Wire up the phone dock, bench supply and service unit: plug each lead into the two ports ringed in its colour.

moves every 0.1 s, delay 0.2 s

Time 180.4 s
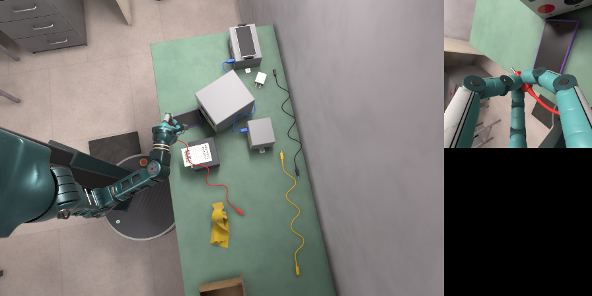C579 R457779334507569572494572431002t500497646i511507650m490506650e393763253

Ri466487472m534487471
Ri466487472m534487471
R500501501500501500500i466487473m534487472
R501504502501504500500t500500501i466488473m534488472
R503508504502507500500i467488473m534488472
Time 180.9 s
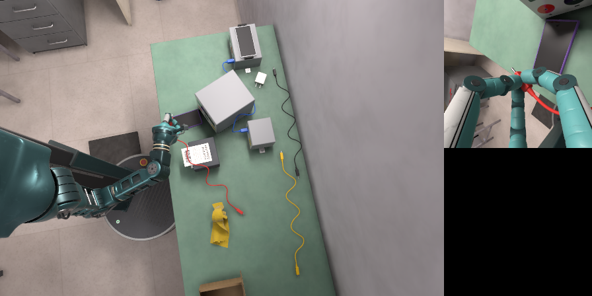C579 R457779334507569572494572431002t500497646i511507650m490506650e393763253

R506512506503511499500i467488473m534488472
R508516507503515499500t500499500i467488474m533488473
R508518508503517500500i468489475m532489474
R508518509502518499500t500498501i469489476m531489475
R509517509502518499500t500499501i468489475m532489474
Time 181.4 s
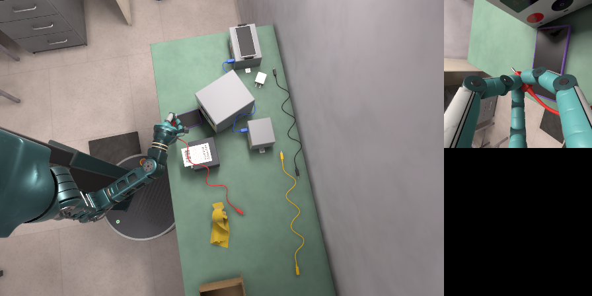C579 R460785337521566572481575436002t500497646i511507650m490506650e389762250

R510516509502519499500t500502499i464486469m536486468
R509515509501519499500t500504498i463485468m537485467
R508514509500519499500i465486470m535486470
R509514509501519499500i465486470m535486470
R508514508501518498500t500503498i465487470m535487470
